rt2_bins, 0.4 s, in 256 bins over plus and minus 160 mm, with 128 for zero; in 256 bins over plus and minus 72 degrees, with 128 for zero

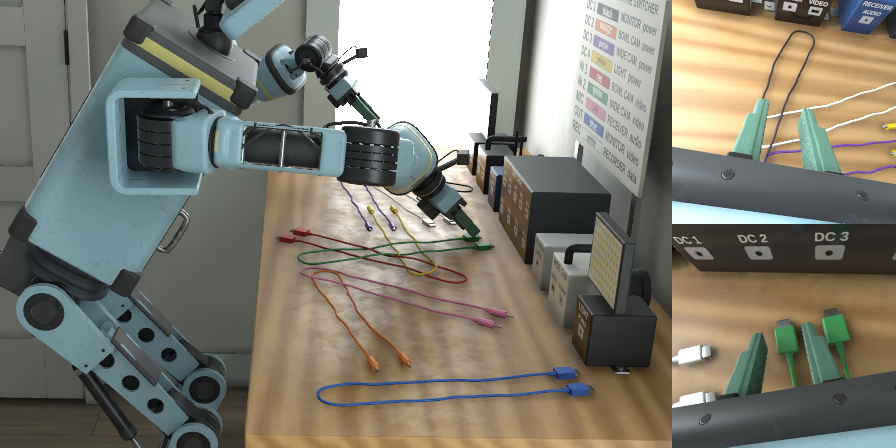R 638 -5 31, 67 21 -72, 29 -96 -1, 35. L 480 415 147, 70 -13 -70, -16 -99 2, 30. Base. Camera 250 -1867 679, 6 94 -33, 100 -5 4

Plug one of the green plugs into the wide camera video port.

0 130 128 122 128 128 129 174 128 128 128 128 128 128 186 128 128 128
